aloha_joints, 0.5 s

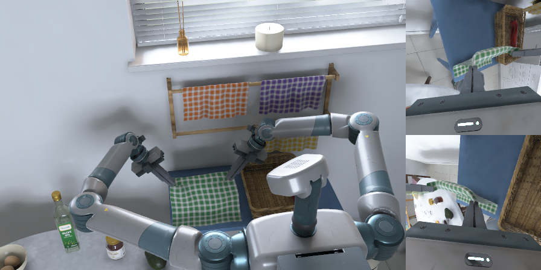R joints 103 18 -101 95 112 -49 71, 599 122 177, 0 56 -83, 0 -83 -56, 2. L joints 96 65 -92 90 124 -79 22, 600 359 177, 0 -57 -82, -1 -82 57, 2. Torso joints 614. Base. Camera -752 311 1364, 81 -5 -58, -10 -99 -5
[1.679, 1.140, -1.608, 1.571, 2.168, -1.384, 0.387, 0.01, 1.795, 0.308, -1.771, 1.659, 1.959, -0.853, 1.235, 0.01, 0.614, 0.000, 0.000, 0.000]

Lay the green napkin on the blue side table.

[1.608, 1.080, -1.622, 1.517, 2.108, -1.321, 0.362, 0.00, 1.749, 0.253, -1.812, 1.553, 1.931, -0.901, 1.190, 0.00, 0.619, 0.000, 0.000, 0.001]
